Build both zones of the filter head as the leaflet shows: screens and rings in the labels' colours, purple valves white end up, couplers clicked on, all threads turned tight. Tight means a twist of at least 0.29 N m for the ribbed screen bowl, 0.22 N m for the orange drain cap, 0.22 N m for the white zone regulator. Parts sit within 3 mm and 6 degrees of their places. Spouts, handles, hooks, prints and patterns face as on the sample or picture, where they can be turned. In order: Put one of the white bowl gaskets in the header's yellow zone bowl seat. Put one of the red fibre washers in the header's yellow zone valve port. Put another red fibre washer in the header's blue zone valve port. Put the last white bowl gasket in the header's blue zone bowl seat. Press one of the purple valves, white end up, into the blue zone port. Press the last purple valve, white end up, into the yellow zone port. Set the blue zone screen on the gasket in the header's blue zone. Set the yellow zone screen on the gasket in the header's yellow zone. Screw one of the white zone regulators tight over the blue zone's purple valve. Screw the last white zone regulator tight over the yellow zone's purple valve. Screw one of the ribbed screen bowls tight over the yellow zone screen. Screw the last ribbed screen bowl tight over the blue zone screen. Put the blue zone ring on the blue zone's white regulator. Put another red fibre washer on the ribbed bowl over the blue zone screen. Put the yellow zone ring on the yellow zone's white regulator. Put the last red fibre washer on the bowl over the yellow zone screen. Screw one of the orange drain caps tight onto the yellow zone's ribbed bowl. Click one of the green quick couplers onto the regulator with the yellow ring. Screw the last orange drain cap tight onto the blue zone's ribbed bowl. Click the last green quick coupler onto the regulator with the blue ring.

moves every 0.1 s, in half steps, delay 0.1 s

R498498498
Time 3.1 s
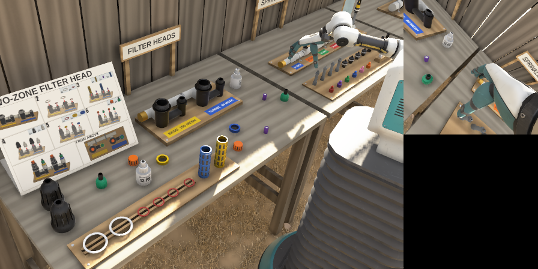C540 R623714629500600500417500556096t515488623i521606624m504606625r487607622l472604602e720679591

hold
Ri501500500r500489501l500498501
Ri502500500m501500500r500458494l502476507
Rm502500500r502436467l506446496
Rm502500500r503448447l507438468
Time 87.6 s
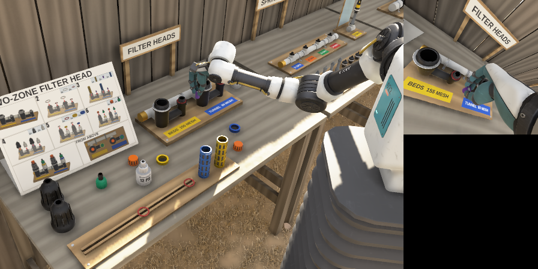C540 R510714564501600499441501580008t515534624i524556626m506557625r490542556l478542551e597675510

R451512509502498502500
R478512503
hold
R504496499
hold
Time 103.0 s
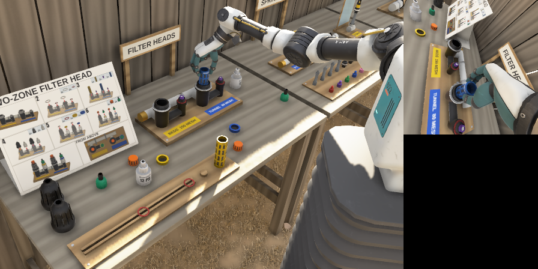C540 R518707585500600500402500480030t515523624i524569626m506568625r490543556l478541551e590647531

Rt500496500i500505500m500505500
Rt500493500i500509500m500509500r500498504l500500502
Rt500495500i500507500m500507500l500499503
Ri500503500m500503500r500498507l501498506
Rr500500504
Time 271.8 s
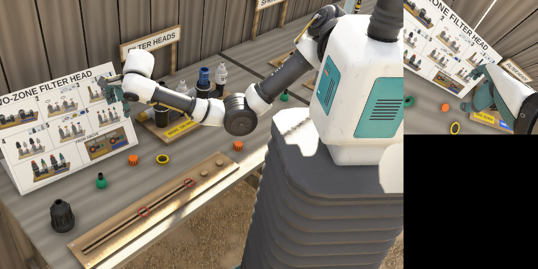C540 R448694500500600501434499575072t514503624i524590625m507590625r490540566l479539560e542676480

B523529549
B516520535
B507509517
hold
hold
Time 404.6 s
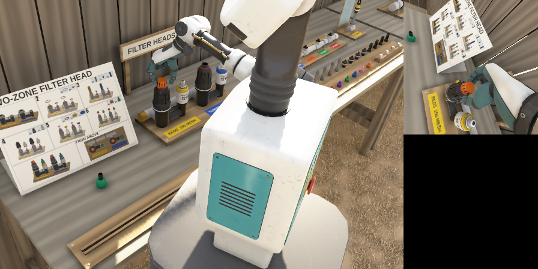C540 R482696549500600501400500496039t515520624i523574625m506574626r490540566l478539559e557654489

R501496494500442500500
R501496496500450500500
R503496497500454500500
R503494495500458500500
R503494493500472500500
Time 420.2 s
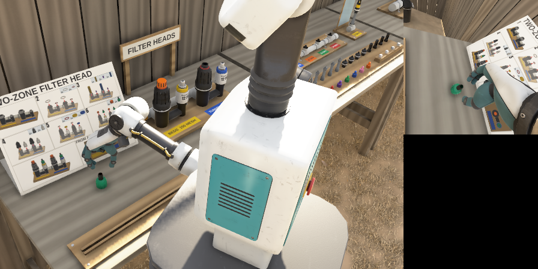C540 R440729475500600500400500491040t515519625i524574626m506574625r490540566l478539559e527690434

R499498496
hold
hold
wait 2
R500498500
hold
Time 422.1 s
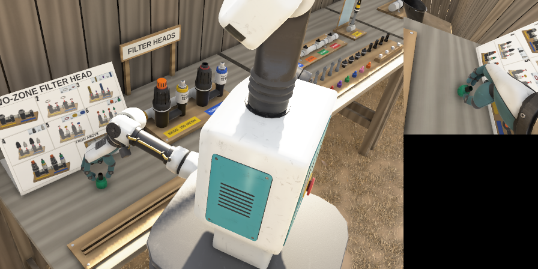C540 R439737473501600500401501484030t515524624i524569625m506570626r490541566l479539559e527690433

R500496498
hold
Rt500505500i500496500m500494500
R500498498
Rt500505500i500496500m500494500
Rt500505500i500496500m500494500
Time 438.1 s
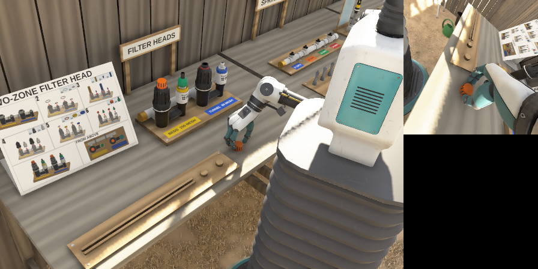C540 R552742525500600500415500448037t515522624i524575625m507574625r490540566l479539559e638692499

Rm500501500
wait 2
R500500498t500505500i500495500m500495500
hold
Rt500505500i500495500
R498498498t500504500i500495500m500495500
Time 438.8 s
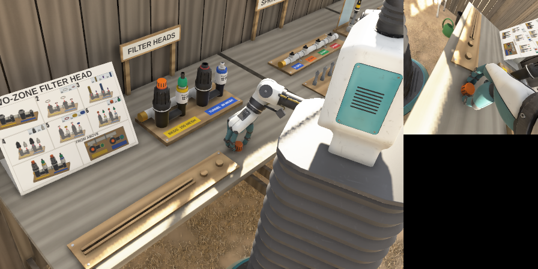C540 R552744525500600500415500448036t515521624i524572625m506572625r490540566l479539560e638692499

Rt500504500i500495500
Rt500504500i500495500m500495500
Rt500499500i500498500m500501500
Rt500510498i499496499m500496499r500500499l500500499
Rt501521494i499492497m499491496r500500497l501500497
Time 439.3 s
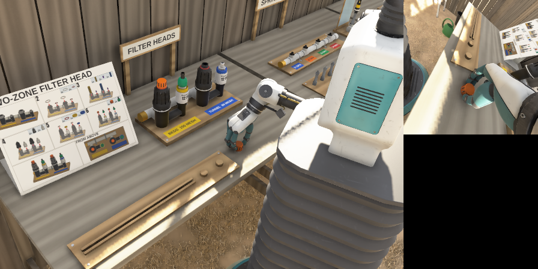C540 R552744525500600500415500448030t515523625i524567626m506568626r490540566l479539560e638692499

Rt502525493i499490497m499489496
R498492498t502519495i499492498m500491497r500500497l501501497
R494462499t502519495i499491498m500490497r500500497l501500497
R484428500r500500497
R467410499i498490497r500500497l500500498
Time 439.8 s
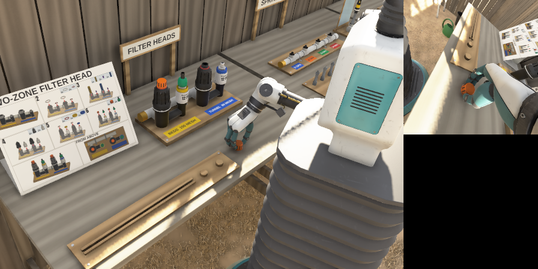C540 R551741525500600500415500448027t515526624i524567625m506568625r490540562l479539556e638692499

R451402501
R441400501t502522493i498489497m500489496r500500497l500500498
R437404502l500501498
R435404502r500501498
R435402502l500501499
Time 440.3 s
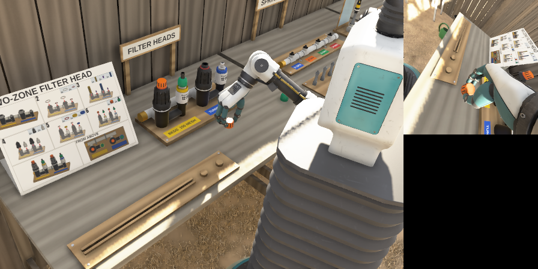C540 R539716526500600500415500448027t515526624i523567625m506568625r491540558l479540553e621693502

R435404504
R434406509r499501499l500501499
R434418525
R431432547500496500500
R434458572500484500500r500501499
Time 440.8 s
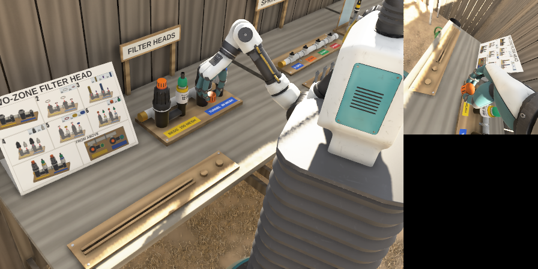C540 R522692529500600500415500448026t515526624i524567625m506568625r490541557l478541551e593687507

R440480589500474502500
R446492594500470502500t502525492i498487496m500487495r500502499
R450496589500470502500t502526491i498486496
R457498580500474502500
R465498570500476502500
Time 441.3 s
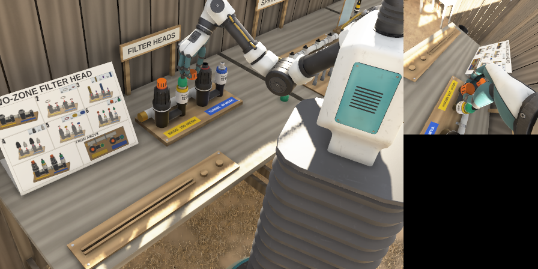C540 R505686552501600499428500431026t515526624i523567625m506568625r490543556l478541551e578670528

R471496562502478502500
R490496564502480502500
R513498567502478500500
R534498568500476500500
R559498562500474502500
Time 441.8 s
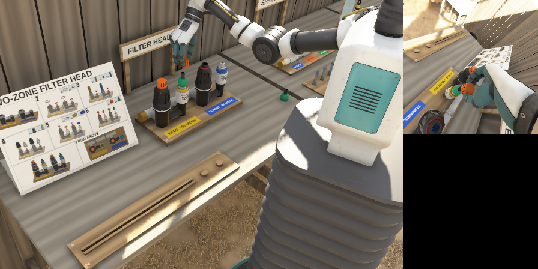C540 R500686571500600500444500417026t515526624i524567625m506568625r490543556l478541551e567649539

R582502555500472502500
R579516540502478500500
R557526524
R529522510
R511506502
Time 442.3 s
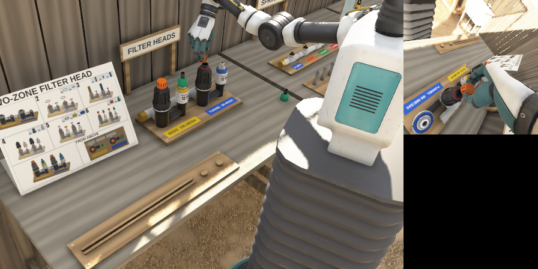C540 R517690585500600500461500408026t515526624i524567625m506568625r490543556l478541551e572644547

hold
hold
hold
hold
R505496495
R506494492
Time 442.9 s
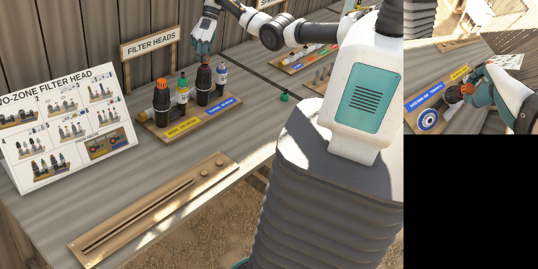C540 R518691586500600500461500408026t515526624i524567625m506568625r490543556l478541551e573644548

hold
hold
hold
R502504498
R502510500
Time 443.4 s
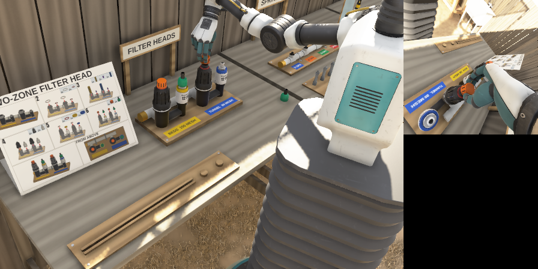C540 R519691585500600500461500408026t515526624i524567625m506568625r490543556l478541551e574646548

R502510498
R502506498500498500500
R503508495
R503508495
hold
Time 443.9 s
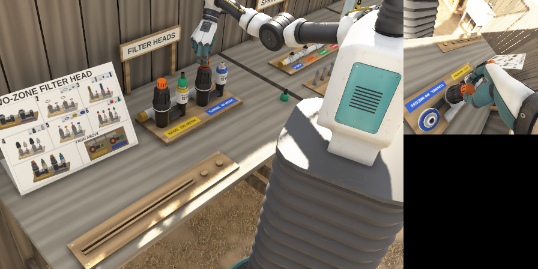C540 R519695586500600500462500408026t515526624i524566625m506567625r490543556l478541551e573645548

R501500496
hold
hold
R501500496500520500500
R501502496500542500500
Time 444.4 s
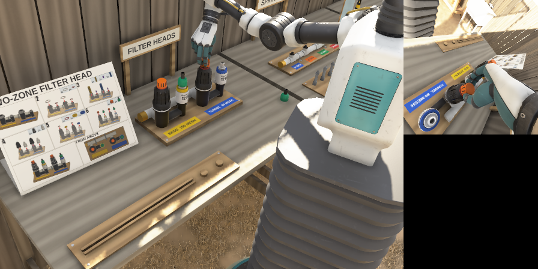C540 R519695586500600500462500408026t516526624i524566625m506567625r490543556l478541551e573644548

R502502498502560500500
R502500498500572500500
R502500498500582500500
R502502498500594500500
R502502498500602500500
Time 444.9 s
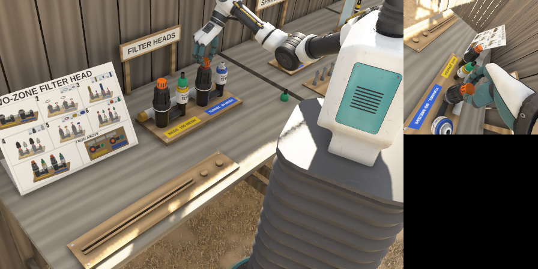C540 R519695586500600500419500442026t515526624i524566625m507567625r490543556l478541551e590662547

R502502498500604500500
R502502498500608500500
R502502498500606500500
R502502498500606498500
R503502497502608498500
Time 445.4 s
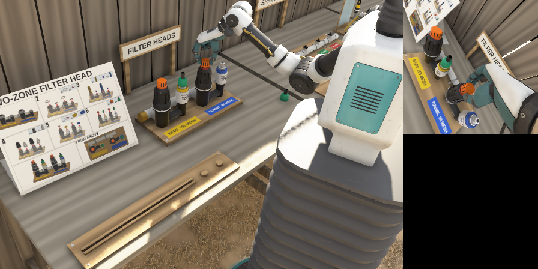C540 R519695585500600499405500531026t515526624i524566625m507567625r490543556l478541551e600677535

R503500497502608498500
R503502497500606498500
R503502497500606498500
R505500497502606498500
R505500497502606498500
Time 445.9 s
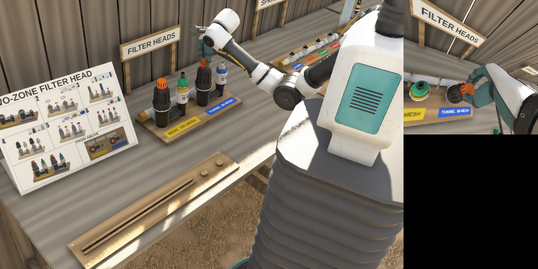C540 R518695586499600499473501596026t515526624i524566625m507567625r490543556l478541551e584679518

R505502497500608498500
R505500497500608498500
R505500495500606498500
R505500495500600498500
R505500495500582498500
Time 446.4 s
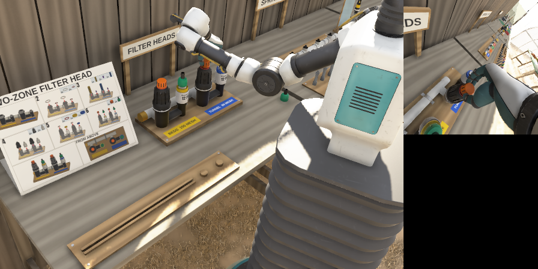C540 R518695586499600500564500577026t516526624i524566625m507567625r490543556l478541551e566665519

R505500495500570500500
R505500495498562500500
R505500495498540500500
hold
hold
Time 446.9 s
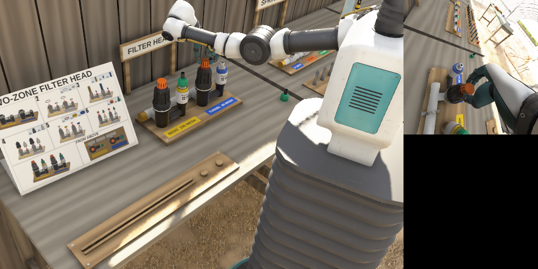C540 R519695586500600501596500528026t516526624i524566625m507567625r490543556l478541551e555645526

R503496495500500500500
hold
hold
R503496495
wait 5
R503498495500492500500t501514497i499493498m500494498
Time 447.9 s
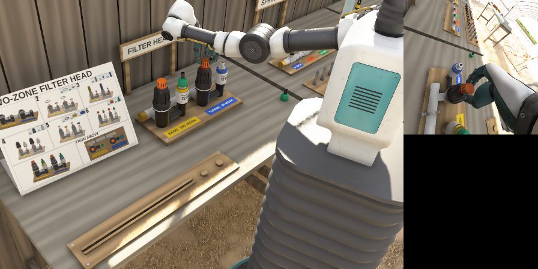C540 R519695586500600501596500527026t516526624i524566625m507567625r490543556l478541551e555644526

R505500495498478500500t500499500i500499500m500499500
R503500495498454500500t500498500i500502500m500502500
R503500495500432498500t499497500i500504500m500505500
R501500496500416498500t498496500i500506500m500507500r500499502l500499502
R501498496500404500500i500506500r500498505l501497503
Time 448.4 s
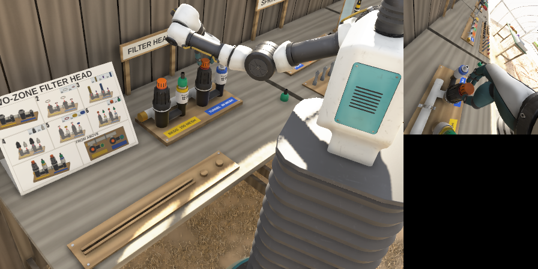C540 R519696585500600499579500561033t517522625i524570625m507570625r490543556l478541551e560656522

R502496498500396500500i500503500m500502501r500499504l500498505
R502496498502392500500t499500500r500497504l500499503
R502494498502392500500t500501500m500499500r500498504l500500502
R501496496500392500500t500501500l501500502
R501496496500392500500
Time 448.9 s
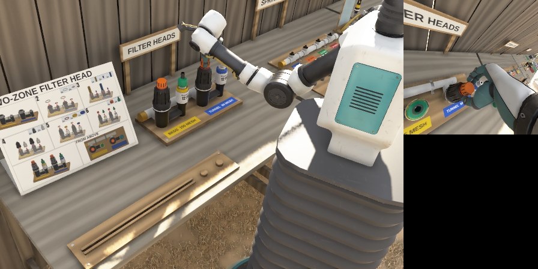C540 R519696585501600500494500600039t515520625i524574625m506573625r490540563l478539556e577676515

R502496498500392502500r500500502l501500502
R502496498500392502500l500500502
R501496496500390500500r500500502
R501496496498392500500r500501501
R502494498498392500500l500500501
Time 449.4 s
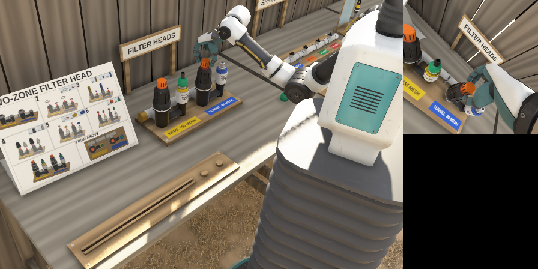C540 R519696585501600501408500540038t515520625i524574625m506573625r490540566l479539559e599679532

R502494498498394500500
R502496498498392500500
R502496498498394500500
R502494498498398500500
R500494500498404500500
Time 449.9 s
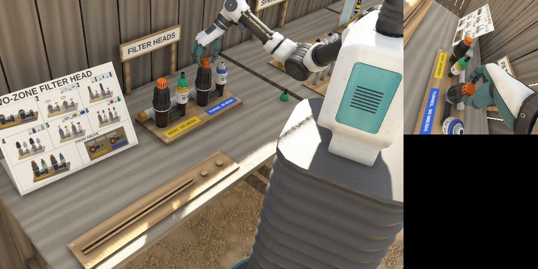C540 R519696585500600501411500455038t515520625i524574625m506573625r490540566l478539560e597668545

R500494498498420500500
R501494496500436500500
R503494497502442500500
R503494497502452500500
R503494493500474500500
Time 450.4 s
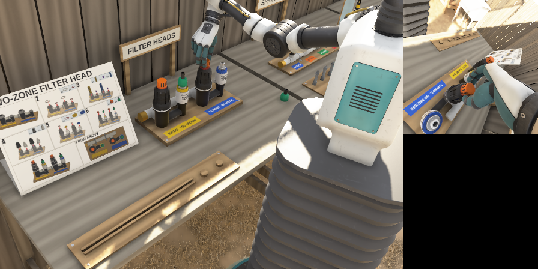C540 R519695585499600500458500409038t515520625i524574625m506573625r490540566l478539560e577650548

hold
hold
R503496497502506500500t500504500i500496500m500497500
R503496497502510500500t500505500i500495500m500495500
R503498497500512500500t500505500i500495500
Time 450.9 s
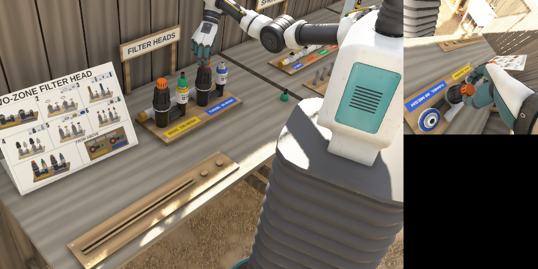C540 R519695585499600500462500407035t515522625i524572625m506572625r490540566l478539560e574646547

R502496498500518500500t500505500i500494500m500495500
R502496498500538500500t500499500i500495500m500501500
R503498497500560500500i500494500m500501500
R503498495500572500500t501511497i499496498m499495498r500500499l501500499
R502496498500586500500t502522494i498491497m499489496r500500497l501500497
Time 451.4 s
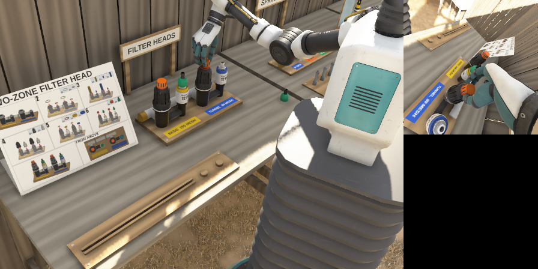C540 R519695585500600500433500426030t515523625i525566626m507571626r490540566l478539560e583656548

R500498500500598502500t503529491i497488496m499485495
R500498498500604502500t502526492i498487496m500485495r500500497l501500497
R500496500502608500500r500500497l501500497
R500498500502610500500m500484495
R500498502502608500500m499484494r500500497l500500498
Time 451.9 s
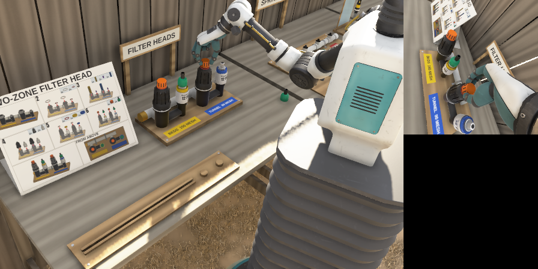C540 R519695585500600500400500508026t516528624i525566625m507571626r490540561l479539555e601673541

R502498502500608500500r500500497l500500498
R503498503500610498500
R505498503502610498500
R506498501502608498500r499501498l500501499
R506498501501606496500
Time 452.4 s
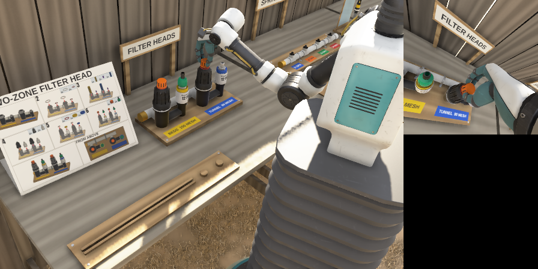C540 R518695585499600500452500588026t517527624i525566625m506570625r491540558l479539553e590681521

R508498500501608496500t498525491l500501499
R508498498499608496500
R508498498499610496500m500486495r500502499l500501499
R510498498499608496500
R509496496500606498500
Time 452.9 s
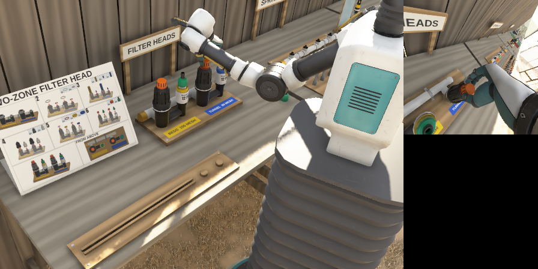C540 R518696586499600500548501588026t518526624i525565625m507569625r490542556l478541551e571671517

R509496494500590498500
R509496494497572497500
R509496494497562497500
R508496492498552498500t497527491i497489497m499488496l500501500
R508496492498532498500
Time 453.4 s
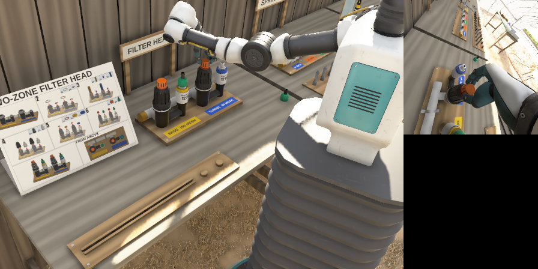C540 R518696586500600501594500535026t516525624i525564625m507568625r490543556l478541551e557650524

hold
hold
R505494495500500500500
hold
hold
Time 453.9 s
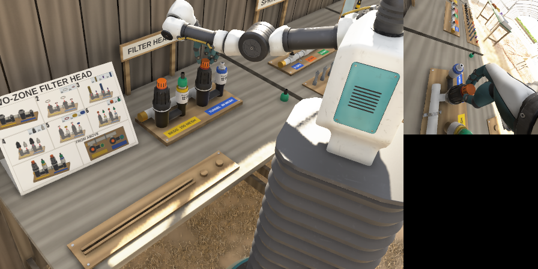C540 R518695587499600501597500526026t514526624i523564625m506569625r490543556l478542551e555643527

hold
hold
R503496495500500500500
hold
hold
Rt501527491m499486495
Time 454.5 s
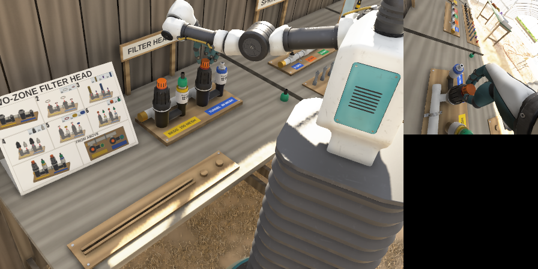C540 R518695587499600502597500526026t513526624i523564625m506569625r490543556l478542551e555642527

R503496495500500500500
hold
R503496495
hold
R503496495498498500500t501519495i499493498m500490497
R506496490495488497500t500506499i500498499m500497499
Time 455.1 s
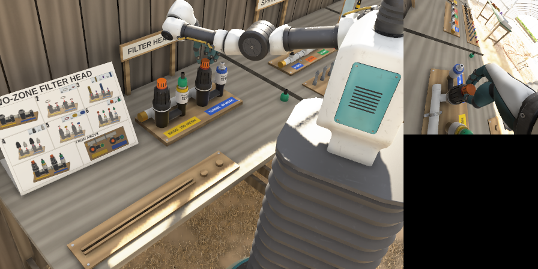C540 R518696587499600502597500526026t513526624i523564625m506569625r490543556l478542551e555642527

R508496488495474497500t500499500i500501500m500501500
R508496488498452498500t499497500i500503500m500504500
R506498490498434498500t497495499i499506500m500506500
R505498493500422498500t498497499i500507500m500504500r500498504l500500503
R503496495500408500500i500506500m500501500r500499504l501498505
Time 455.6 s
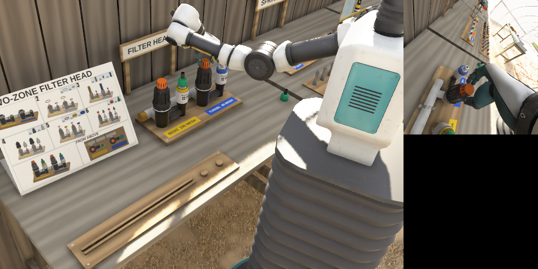C540 R519696586501600499579500561036t514520624i523569625m506573625r490543556l478542551e560656522

R501496496500396500500t501500500i500502500r500500505l501497505
R500498498500392500500t501501500r500499505l501498504
R500498498502392500500r500499505l500500503
R502496498502392500500m501499500r500498503l500500502
R501496496500392500500r500500502l500500502
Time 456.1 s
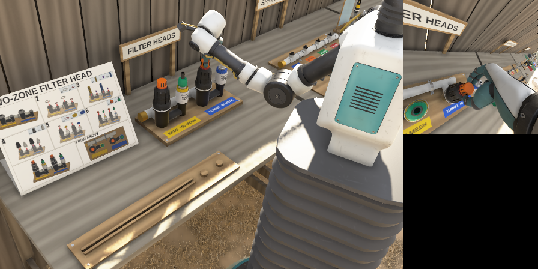C540 R519696586501600500497500600038t514520624i523573625m506573625r490540564l478540558e577676516

R502496498500390500500
R502496498500392500500
R501496496500392500500
R501496496498392500500
R501496496498392500500
